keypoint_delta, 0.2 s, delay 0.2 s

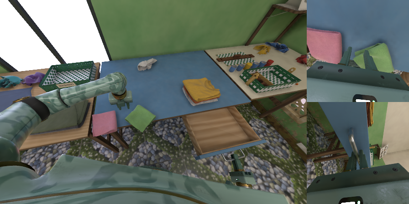R 461 656 85, 10 1 100, 0 -100 1, 10. L -174 514 329, -7 100 3, 98 7 20, 37. Base. Head 9 54. Camera 1369, 0 81 58, 100 0 0

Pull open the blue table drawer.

R499498492500532499500468499 L499500499501499501501499501 B500500500
